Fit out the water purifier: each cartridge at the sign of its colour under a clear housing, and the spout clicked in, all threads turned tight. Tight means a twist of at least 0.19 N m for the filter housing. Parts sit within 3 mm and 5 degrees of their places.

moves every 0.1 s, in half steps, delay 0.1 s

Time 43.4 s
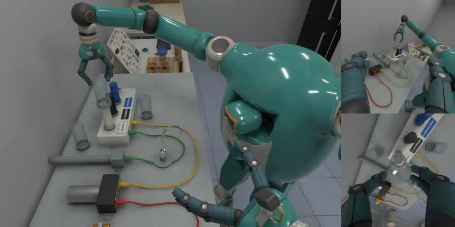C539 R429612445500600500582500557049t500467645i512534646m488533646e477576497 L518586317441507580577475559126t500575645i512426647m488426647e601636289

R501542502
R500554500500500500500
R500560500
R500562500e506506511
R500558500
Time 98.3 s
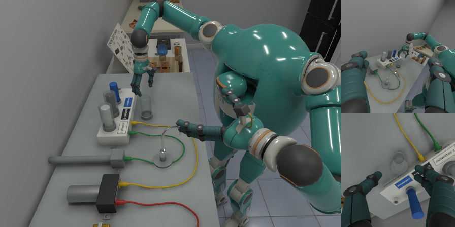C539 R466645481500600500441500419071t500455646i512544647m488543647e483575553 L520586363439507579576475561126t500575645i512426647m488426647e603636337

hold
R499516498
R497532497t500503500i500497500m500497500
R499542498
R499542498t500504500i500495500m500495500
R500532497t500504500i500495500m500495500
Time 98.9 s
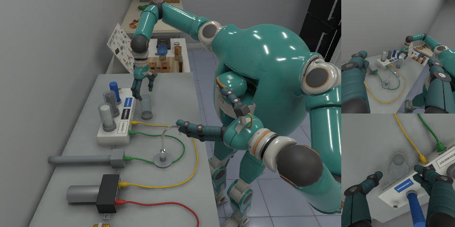C539 R466653481500600500441500419066t500458646i512541647m488541647e481578552 L520586363439507579576475561126t500575645i512426647m488426647e603636337

R500522500t500505500i500495500m500495500
R500514500t500505500i500495500m500495500
R500510500t500505500i500495500m500495500
Rt500505500i500495500m500495500
Rt500506500i500495500m500495500
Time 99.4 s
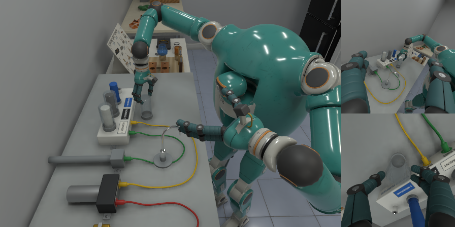C539 R466657481500600500441500419053t500464646i512534647m488534647e481580551 L520586363439507579576475561126t500575645i512426647m488426647e603636337

Rt500506500i500494500m500495500
Rt500503499i500498499m500498499
Rt500508498i500494499m500494499
Rt500513497i500491498m500491498
R500496500t500514497i500489498m500490498
R498478501500494500500t500514497m500489498
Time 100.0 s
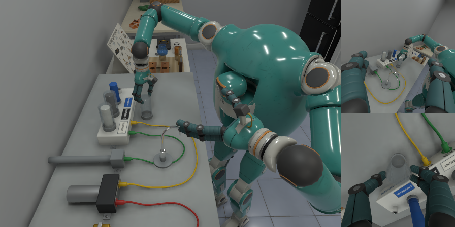C539 R466657481500600500441500419049t500467646i512533647m488532647e481580551 L520586363439507579576475561126t500575645i512426647m488426647e603636337

R495454507500484500500i500488498
R489428515500460500500
R482408525500436500500
R477402532500420500500
R476402533501412502500
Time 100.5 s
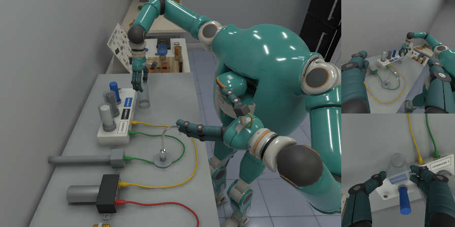C539 R462637486500600500482500402048t500467646i512533647m488532647e487570555 L520586363439507579576475560126t500575645i512426647m488426647e603636337

R474404532501410502500
R474406532500410500500
R473412530500410500500
R470420527501412502500
R467434522501412502500
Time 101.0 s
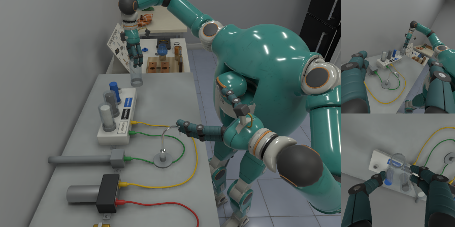C539 R455611494500600499562500421048t500467646i512533647m488532647e493564558 L520586363439507579576475560126t500575645i512426647m488426647e603636337

R462448516503410500500
R455464509503410500500
R450478502501410502500
R445492496501410502500e464522472
R441506492501412502500e463520468
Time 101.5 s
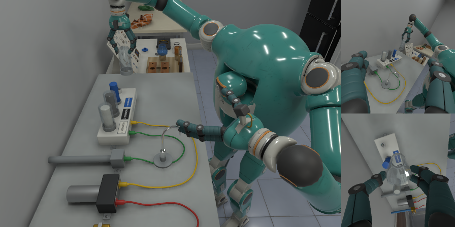C539 R443603497500600500600500494048t500467646i512533647m488532647e485569552 L520586363439507579576475561126t500575645i512426647m488426647e603636337

R440518487501418502500
R442526486501426502500
R453528487501440502500
R467522488501458502500
R481512493500478500500
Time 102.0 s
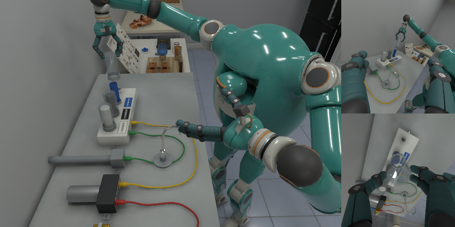C539 R429609493500600500585499553048t500467646i512533647m488532647e477575544 L520586363439507579576475561126t500575645i512426647m488426647e603636337

R493504498498492501500
hold
hold
hold
R501504494
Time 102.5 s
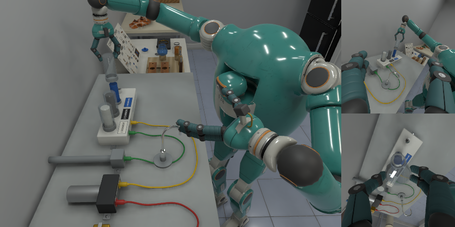C539 R428609493500600500583500556048t500467646i512533647m488532647e476576544 L520586363439507579576475561126t500575645i512426647m488426647e603636337

R502510490
R504516492
R502520493
R500532497
R500544500
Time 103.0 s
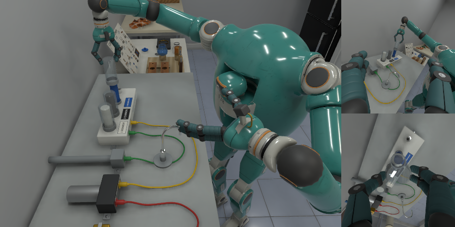C539 R428615491500600500583500556048t500467646i512533647m488532647e476577544 L520586363439507579576475561126t500575645i512426647m488426647e603636337

R500554500
R500560500
R500562500
R501558502
R500550500
